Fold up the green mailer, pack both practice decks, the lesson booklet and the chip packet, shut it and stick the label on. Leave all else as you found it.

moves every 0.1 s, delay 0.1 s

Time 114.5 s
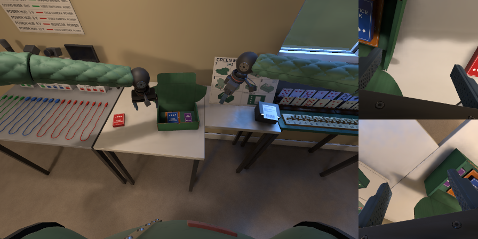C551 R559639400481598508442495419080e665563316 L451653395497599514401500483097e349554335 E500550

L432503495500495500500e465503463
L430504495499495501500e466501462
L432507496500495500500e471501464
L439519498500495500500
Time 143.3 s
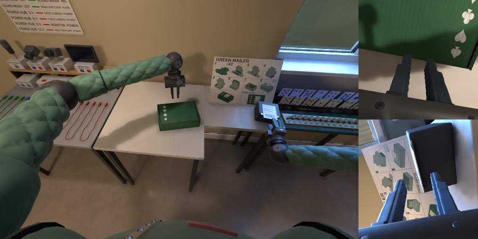C550 R628669385525514596496599487035e686576271 L492655420501599489401500487020e388593352 E500550

hold
R502500510500500500495
R505501522500499500491
R505501526
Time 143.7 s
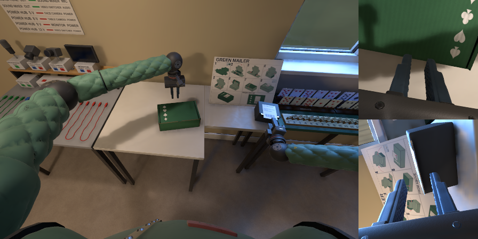C550 R629669388525514596496599487026e686576272 L492655420501599489401500487020e388593352 E500550

R504500520500500500494
R502499512
R501498504500500500492
R499498500
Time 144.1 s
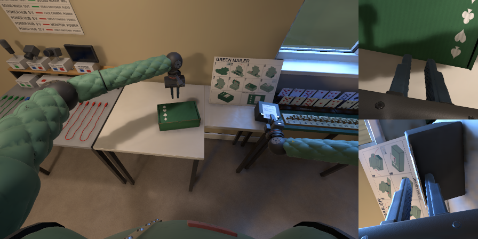C551 R631670395525514596496599487012e684578275 L492655420501599489401500487020e388593352 E500550

R499497499500500500488
hold
R499500499
hold
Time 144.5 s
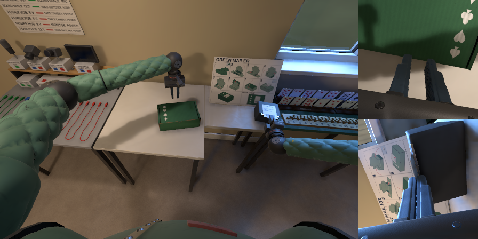C550 R631669396525514596496599487000e684578276 L492655420501599489401500487020e388593352 E500550

hold
hold
R499494498
R497485496e501493501
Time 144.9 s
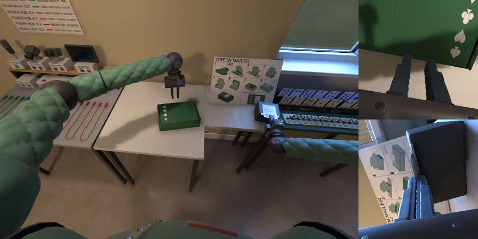C550 R631669395525514596497599487000e684578275 L492655420501599489401500487020e388593352 E500550

R492467490500498500500
R484454486500496500500
R467461490500495500500
R450477497500494500500e494504517
